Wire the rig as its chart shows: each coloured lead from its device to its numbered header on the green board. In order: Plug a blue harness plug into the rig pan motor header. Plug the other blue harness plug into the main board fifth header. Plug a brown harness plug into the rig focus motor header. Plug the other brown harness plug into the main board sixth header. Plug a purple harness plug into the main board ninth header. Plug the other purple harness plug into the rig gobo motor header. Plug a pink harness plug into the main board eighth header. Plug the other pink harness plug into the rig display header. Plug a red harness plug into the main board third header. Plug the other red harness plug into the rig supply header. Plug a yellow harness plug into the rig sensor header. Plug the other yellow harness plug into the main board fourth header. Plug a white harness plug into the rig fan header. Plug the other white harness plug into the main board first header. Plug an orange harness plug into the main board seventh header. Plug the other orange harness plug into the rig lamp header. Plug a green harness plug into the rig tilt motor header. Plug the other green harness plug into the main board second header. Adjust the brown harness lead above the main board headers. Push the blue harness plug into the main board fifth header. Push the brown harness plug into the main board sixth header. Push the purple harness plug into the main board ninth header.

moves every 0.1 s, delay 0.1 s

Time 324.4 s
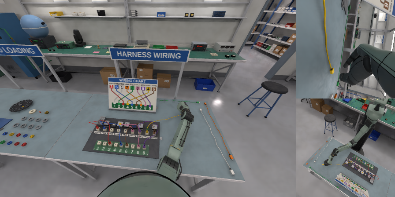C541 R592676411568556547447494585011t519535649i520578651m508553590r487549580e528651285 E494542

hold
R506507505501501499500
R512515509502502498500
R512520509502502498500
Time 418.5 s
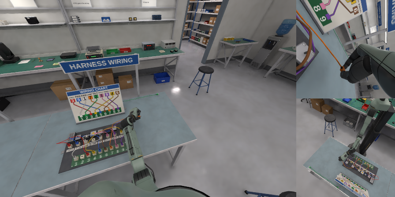C541 R481688399544582535477472593001t520543648i521572650m508554576r487551567e497658273 E546542

R481474453511506519500
R478476451510506521500
R475481450508506524500
R472486451506507526500
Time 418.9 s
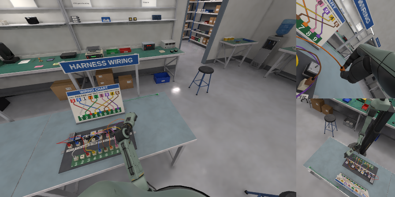C541 R471677379521586547497453588001t520543648i521572650m508554576r487551567e502664254 E546542

R468492454503507527500
R464497457501507528500
R460500463500508529500
R455502470500509529500
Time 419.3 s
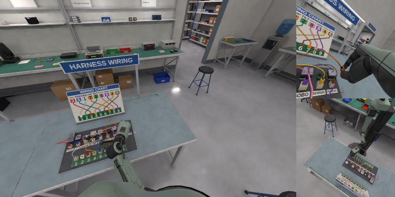C541 R455674359490586551526453584001t520543648i521572650m508554576r487551567e508666240 E546542

R450503476499509529500
R446504483498508528500
R443505490497508525500
R441507495496508521500
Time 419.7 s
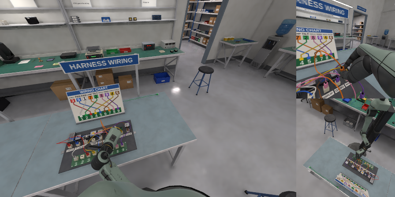C541 R431675350463576553554471579001t520543648i521572650m508554576r487551567e505666241 E546542

R441509499496508518500
R442510502497509515500
R446515503497508513500
R454523503497507510500
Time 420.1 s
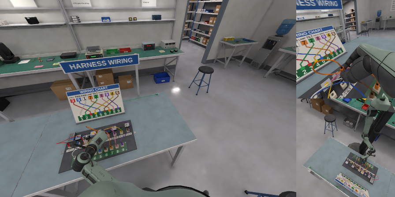C541 R405679350451566557570490571002t520543648i521572650m508554576r487551567e489663249 E546542

R470527502498504506500
R488525500499501503500
R499518499499500501500
Rt501512496i502486495
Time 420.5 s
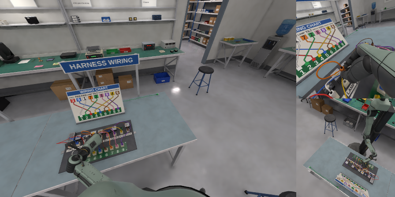C541 R394690351449564558574498567002t520542648i521572650m508554576r487551567e478659254 E546542

R501502500t501510497i502487496
Rt500506499i501492498
Rr500500501
Rm500500501
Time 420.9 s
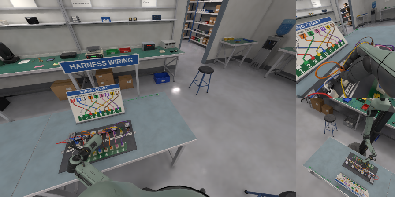C541 R394691351449564558574498567003t519541649i521571650m508554575r487551567e478659254 E546542

Rt501508498i501492498
hold
R499500499498500501500t501510497i501490497
R497501498496500503500i502489497
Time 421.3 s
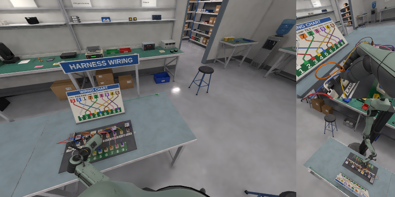C541 R394691351449564558574499567003t519541649i521571651m508554576r486551568e478659254 E546542

R495501498494500505500
R494502498493500506500m500500499
R496504499495500505500
R498508500r500500499
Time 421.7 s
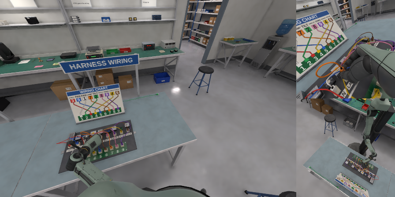C541 R392692350444565552574510567002t519541649i522571651m508554576r486551568e477658255 E546542

R500511499
R500510499
R500509500
R500506500
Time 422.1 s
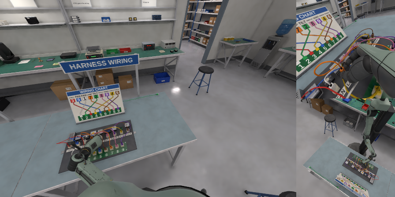C541 R392696350444565552574511567002t519541649i522571651m508554575r487551567e477658255 E546542

R500504500
hold
R500500501
R500499501
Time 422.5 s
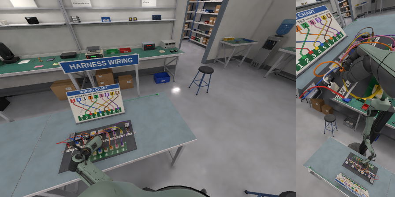C541 R392698350444565551574511567002t519541649i522571651m508554575r487551567e477658255 E546542

hold
hold
hold
R500501499502500499500
R499502499505501498500
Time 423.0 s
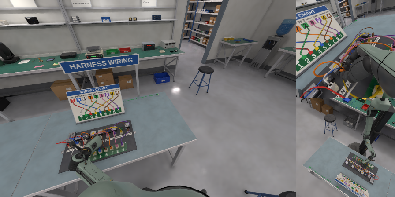C541 R392698350444565552574511567002t519541649i522571651m508554575r487551567e477658255 E546542

R499502500
R500502501t501511497i501489496
R500503501t501510497i501490497
R500504500
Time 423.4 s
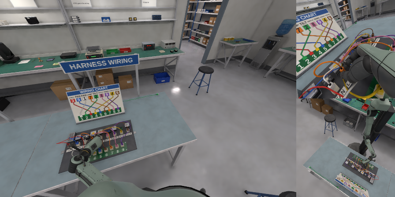C541 R391698350445563555574507566002t519541649i521571650m508554575r487551567e476658255 E546542

R500504500t501512496i502488496
R500505500t502514496i503486495
Rt502516495i503484494
Rt502518495i503482494
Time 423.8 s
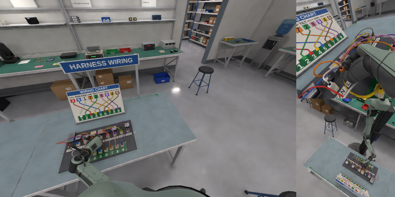C541 R391699350445563555574507567002t520541649i522570650m508554575r487551567e476658255 E546542

Rt502520494i503481493
Rt502521493i503480493
hold
hold
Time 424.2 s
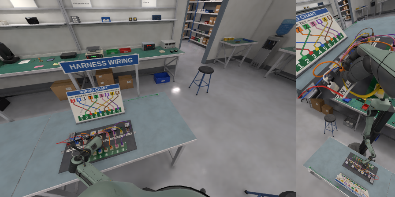C541 R391699350445563555574507567002t520542649i523570651m508554575r487551567e476658255 E546542

R501505500t502523492i502477491
R501507500t503525491i503475490
R500508500
R500510501t502526490
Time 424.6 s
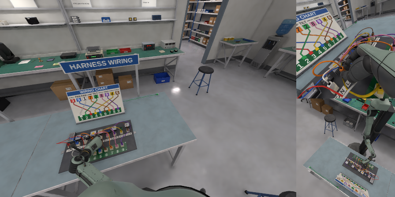C541 R391700350445563555574507567001t520542649i526570651m508554575r487551567e476658255 E546542

R500510502i498476489
R501512502
R501513501
hold
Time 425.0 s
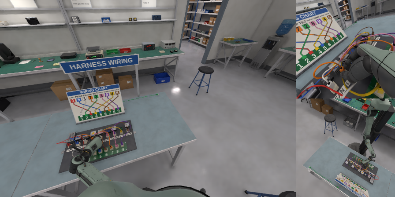C541 R391701351445563555574507567001t519542649i523570650m508554575r487551567e475658256 E546542

R500508500
R501506500
R501504500500500500500
R501502500
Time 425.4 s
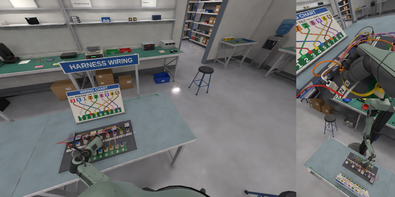C541 R391701351445563554574507567001t519542649i522570650m508554575r487551567e476658255 E546542

hold
hold
Rt504525491i504475490
Rt503518494i503482493m500500502r500499503
Rt502504498i500496498m500499509r500498506
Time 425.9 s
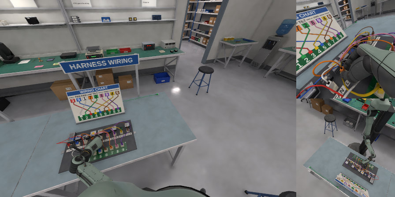C541 R391701350445564554574507567001t519542649i523570650m508554575r487551567e476658255 E546542

Rt500494500i498506500m500500510r500496509
Rt500493500i498507500m500500507r500497508
Rt500493501i497507500m500501504r500500507
Rt500496500i498503500
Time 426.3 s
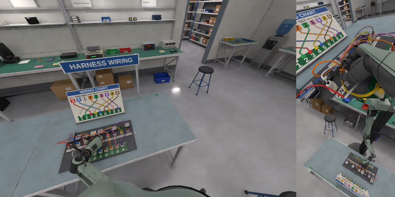C541 R391701350445564554574507567010t519536649i521576650m508553585r487547577e476658255 E546542

Rt500499500i499501500m500500502
hold
Rt500501500m499499502
R501500499
R506493494
R512483488
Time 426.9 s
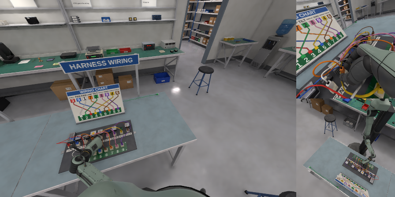C541 R391701350445564554574507567012t519535649i520578650m508553589r487549580e476658255 E546542

R516470484
R520460484501500500500
R527458495502500499500
R532462510502501498500
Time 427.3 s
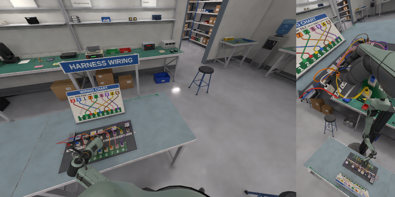C541 R398689344445563554574507567011t519535649i520578650m507553589r487549580e484661250 E546542

R537471524503501496500
R541481532504502494500
R543489535503502493500
R544494535502502491500
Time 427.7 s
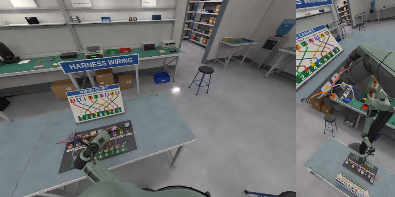C541 R414676352450565557575500566011t519535649i520578650m507553589r487549580e491663250 E546542

R544497536501502490500
R543499536501503490500
R543499536500503489500
R543499536500503489500
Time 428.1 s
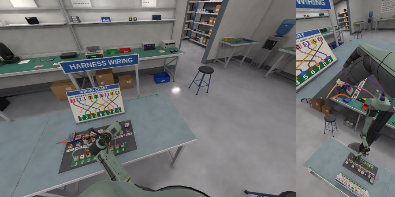C541 R434674368461570559576488564011t519535649i520578650m507553589r487549580e494663253 E546542

R541499534500503489500
R537499530499502490500
R528499524499502493500
R519500516499502495500
